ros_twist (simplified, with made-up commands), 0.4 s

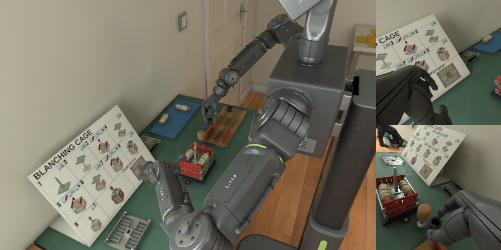R 411 -180 129, -22 34 -91, 85 53 -1, 10, tips 13 23 104, 13 54 106, 5 37 56, -8 35 50, -18 34 46. L 449 202 132, 7 -36 -93, -97 17 -14, 19, tips 14 -18 91, 14 -61 92, 5 -37 62, -8 -34 55, -18 -33 50. Base. Camera 15 759 855, 38 -71 -59, -90 -44 -5

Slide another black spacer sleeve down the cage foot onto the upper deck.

right_twist: {linear: {x: 0.042, y: 0.204, z: 0.069}, angular: {x: 0.00, y: 0.01, z: 1.25}}
right_gripper: {position: 0.000}
right_thumb: {thumb_x: 0.000, thumb_y: 0.000, thumb_z: 0.000}
right_index: {index_x: 0.000, index_y: 0.000, index_z: 0.000}
right_middle: {middle_x: 0.000, middle_y: 0.000, middle_z: 0.000}
right_ring: {ring_x: 0.000, ring_y: 0.000, ring_z: 0.000}
right_little: {little_x: 0.000, little_y: 0.000, little_z: 0.000}
left_twist: {linear: {x: -0.001, y: 0.000, z: 0.000}, angular: {x: 0.00, y: 0.00, z: 0.00}}
left_gripper: {position: 0.019}
left_thumb: {thumb_x: 0.000, thumb_y: 0.000, thumb_z: 0.000}
left_index: {index_x: 0.000, index_y: 0.000, index_z: 0.000}
left_middle: {middle_x: 0.000, middle_y: 0.000, middle_z: 0.000}
left_ring: {ring_x: 0.000, ring_y: 0.000, ring_z: 0.000}
left_little: {little_x: 0.000, little_y: 0.000, little_z: 0.000}
cmd_vel: {linear: {x: 0.000, y: 0.000}, angular: {z: 0.000}}
